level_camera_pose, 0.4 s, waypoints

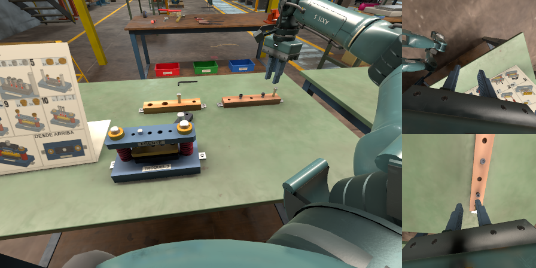R 248 263 570, 0 100 -2, -42 1 91, 28. L -496 142 31, 0 100 0, -79 0 61, 40. Base. Head -32 43. Camera 381, 0 68 73, 100 0 0
R562566392500600498458501591028 L376536258500600500421500561040 B500500500 E500500

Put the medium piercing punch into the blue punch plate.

R572573400501600499455501589028
